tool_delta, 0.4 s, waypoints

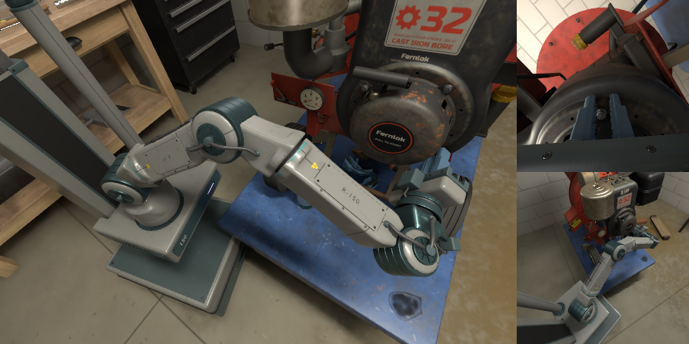R 300 404 309, 57 0 82, -43 85 30, 15. Base. Camera 775, -12 78 61, 99 15 0

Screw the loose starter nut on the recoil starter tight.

R492494500500500500500
